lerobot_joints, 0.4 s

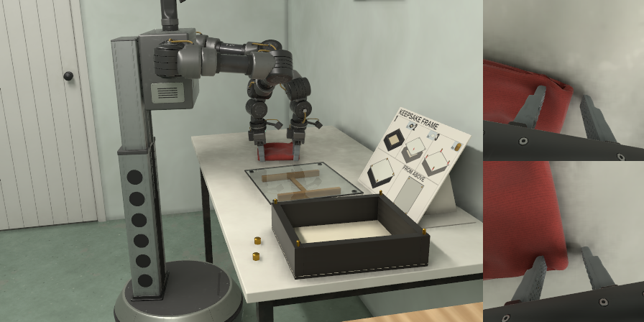R joints 86 -6 -119 105 -59 -18 21, 385 31 23, 9 11 -99, -3 -99 -11, 50. L joints 87 -10 -124 64 -66 14 -15, 523 27 23, -9 12 -99, -4 -99 -12, 50. Torso joints 769. Base. Camera 294 -2024 639, 0 96 -29, 100 -1 -4
{"right_j1.pos": 86.0, "right_j2.pos": -6.2, "right_j3.pos": -118.7, "right_j4.pos": 104.9, "right_j5.pos": -59.0, "right_j6.pos": -17.9, "right_j7.pos": 20.7, "right_grip.pos": 46, "left_j1.pos": 87.1, "left_j2.pos": -10.0, "left_j3.pos": -123.9, "left_j4.pos": 64.4, "left_j5.pos": -66.5, "left_j6.pos": 14.5, "left_j7.pos": -15.2, "left_grip.pos": 45, "t1.pos": 769.0, "forward.pos": 0.0, "left.pos": 0.0, "turn_left.pos": 0.0}

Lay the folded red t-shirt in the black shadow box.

{"right_j1.pos": 85.3, "right_j2.pos": -6.1, "right_j3.pos": -118.9, "right_j4.pos": 104.0, "right_j5.pos": -58.2, "right_j6.pos": -18.2, "right_j7.pos": 19.7, "right_grip.pos": 39, "left_j1.pos": 86.4, "left_j2.pos": -9.8, "left_j3.pos": -124.2, "left_j4.pos": 64.1, "left_j5.pos": -66.1, "left_j6.pos": 14.2, "left_j7.pos": -15.4, "left_grip.pos": 39, "t1.pos": 768.9, "forward.pos": 0.0, "left.pos": 0.0, "turn_left.pos": 0.0}
